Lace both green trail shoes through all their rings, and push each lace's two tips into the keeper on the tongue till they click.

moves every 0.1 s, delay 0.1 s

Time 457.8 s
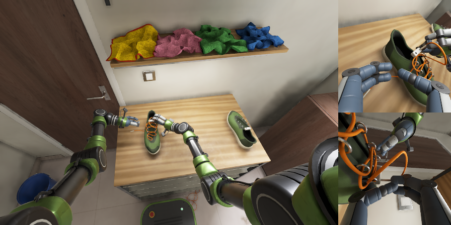C553 R474688381411485544504403475000t500498628i512501631m488502631e546653273 L449697379566564539570466437010t500514629i512487631m488487631e424634292

R500506499t500507495i500493495m500493495
R500506498t500508494i500492495m500492495
R501506498t500509493i500491494m500491494
R501506498t500510492i500490493
Rt500511492i500489493m500490494
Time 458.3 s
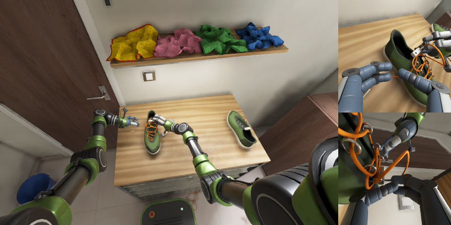C553 R474689381411485544505403475000t500498628i512502631m488502630e546653274 L449697379566564539570466437010t500514629i512487631m488487631e424634292

hold
R501500498t500509493
R501498499
R501496499
R501496499
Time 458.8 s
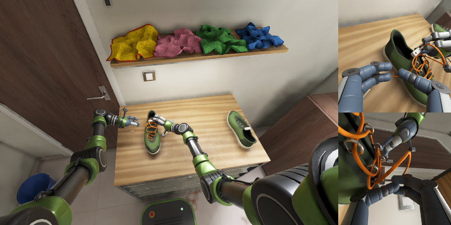C553 R474690382411485544505403475000t500500627i512502631m488501630e546653274 L449697379566564539570466437010t500514629i512487631m488487631e424634292

Rt500509493
Ri500490493
hold
hold
hold
